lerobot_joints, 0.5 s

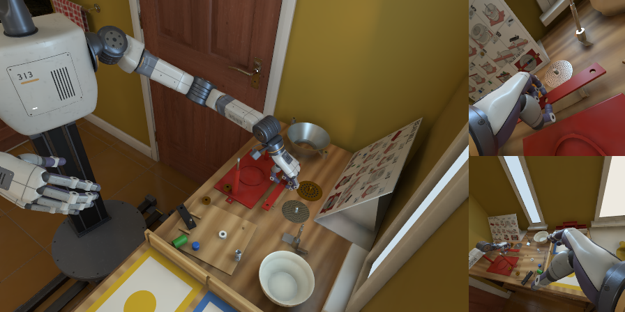R joints 59 42 -27 113 -102 73 -116, 543 -98 1228, -6 78 -62, 99 12 5, 96, tips 15 -12 123, 21 106 124, 4 106 125, -13 107 122, -28 104 102. L joints 41 46 -28 67 42 -60 17, 669 479 876, 0 0 -100, -97 -23 0, 12, tips 17 -28 107, 18 -65 108, 6 -45 63, -10 -42 56, -22 -42 51. Torso joints 727. Base. Camera 1022 -182 1686, -48 54 -69, 69 72 8
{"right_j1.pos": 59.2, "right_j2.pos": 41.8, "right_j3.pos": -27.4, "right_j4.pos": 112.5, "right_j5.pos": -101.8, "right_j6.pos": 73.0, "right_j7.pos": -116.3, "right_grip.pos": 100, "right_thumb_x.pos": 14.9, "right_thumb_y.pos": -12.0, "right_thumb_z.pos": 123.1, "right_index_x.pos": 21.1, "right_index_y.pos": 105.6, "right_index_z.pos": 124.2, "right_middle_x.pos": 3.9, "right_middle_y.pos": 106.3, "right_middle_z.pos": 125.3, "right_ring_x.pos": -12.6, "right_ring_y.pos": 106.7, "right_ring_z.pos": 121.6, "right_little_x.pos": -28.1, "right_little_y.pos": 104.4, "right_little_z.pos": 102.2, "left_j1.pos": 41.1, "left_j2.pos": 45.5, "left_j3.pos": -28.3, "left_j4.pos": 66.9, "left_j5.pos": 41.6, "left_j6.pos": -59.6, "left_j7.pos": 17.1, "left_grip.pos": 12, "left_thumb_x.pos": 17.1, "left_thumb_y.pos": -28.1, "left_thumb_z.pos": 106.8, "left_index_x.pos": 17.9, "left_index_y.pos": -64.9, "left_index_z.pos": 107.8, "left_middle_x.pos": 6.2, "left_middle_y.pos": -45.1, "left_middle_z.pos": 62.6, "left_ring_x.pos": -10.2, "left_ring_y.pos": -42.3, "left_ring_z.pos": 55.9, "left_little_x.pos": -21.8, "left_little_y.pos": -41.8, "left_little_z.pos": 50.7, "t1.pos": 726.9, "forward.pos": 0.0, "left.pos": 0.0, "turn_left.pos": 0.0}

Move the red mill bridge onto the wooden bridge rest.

{"right_j1.pos": 59.2, "right_j2.pos": 41.8, "right_j3.pos": -27.4, "right_j4.pos": 112.5, "right_j5.pos": -101.8, "right_j6.pos": 73.0, "right_j7.pos": -116.3, "right_grip.pos": 100, "right_thumb_x.pos": 14.9, "right_thumb_y.pos": -12.0, "right_thumb_z.pos": 123.1, "right_index_x.pos": 21.1, "right_index_y.pos": 105.6, "right_index_z.pos": 124.3, "right_middle_x.pos": 3.9, "right_middle_y.pos": 106.3, "right_middle_z.pos": 125.3, "right_ring_x.pos": -12.6, "right_ring_y.pos": 106.7, "right_ring_z.pos": 121.6, "right_little_x.pos": -28.1, "right_little_y.pos": 104.3, "right_little_z.pos": 102.2, "left_j1.pos": 40.6, "left_j2.pos": 45.2, "left_j3.pos": -28.3, "left_j4.pos": 65.6, "left_j5.pos": 42.4, "left_j6.pos": -58.0, "left_j7.pos": 15.4, "left_grip.pos": 0, "left_thumb_x.pos": 17.5, "left_thumb_y.pos": -35.0, "left_thumb_z.pos": 104.2, "left_index_x.pos": 19.0, "left_index_y.pos": -58.1, "left_index_z.pos": 104.9, "left_middle_x.pos": 6.2, "left_middle_y.pos": -44.3, "left_middle_z.pos": 63.0, "left_ring_x.pos": -10.4, "left_ring_y.pos": -42.6, "left_ring_z.pos": 55.9, "left_little_x.pos": -21.2, "left_little_y.pos": -41.0, "left_little_z.pos": 51.2, "t1.pos": 726.9, "forward.pos": 0.0, "left.pos": -0.2, "turn_left.pos": 0.0}
